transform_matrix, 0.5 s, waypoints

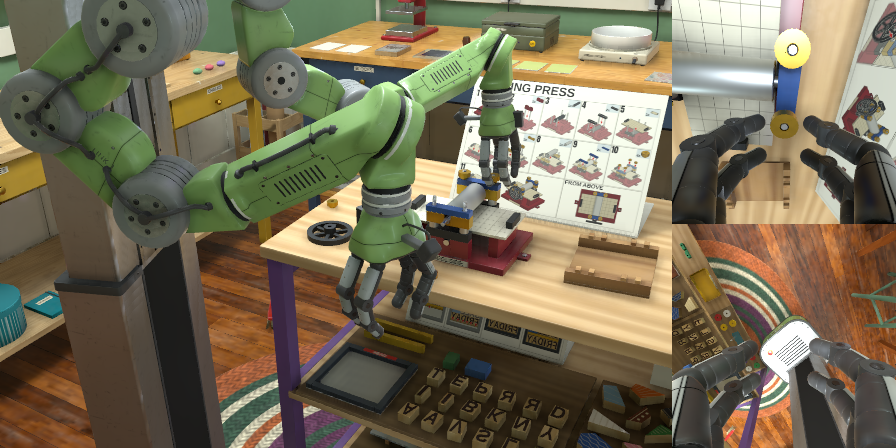R 342 -192 196, 0 0 -100, -65 -76 0, 48, tips 18 -32 146, 18 32 147, -18 32 146, -18 -32 147. L 472 450 137, 11 -3 -99, 25 97 0, 35, tips 19 25 146, 18 -26 147, -18 -25 146, -18 25 146. Base. Camera 479 -991 715, -22 87 -43, 97 22 -4
right matrix: 0.758 -0.652 0.001 0.342 -0.652 -0.758 -0.002 -0.192 0.002 0.001 -1.000 0.196; gripper: 0.048; thumb: 0.018 -0.032 0.146; index: 0.018 0.032 0.147; middle: -0.018 0.032 0.146; ring: -0.018 -0.032 0.147
left matrix: -0.961 0.253 0.114 0.472 0.251 0.968 -0.029 0.450 -0.118 0.001 -0.993 0.137; gripper: 0.035; thumb: 0.019 0.025 0.146; index: 0.018 -0.026 0.147; middle: -0.018 -0.025 0.146; ring: -0.018 0.025 0.146
base: 0.000 0.000 0.000

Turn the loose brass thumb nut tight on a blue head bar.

left matrix: -0.645 -0.761 0.078 0.466 -0.755 0.649 0.093 0.467 -0.122 0.001 -0.993 0.137; thumb: 0.019 0.026 0.146
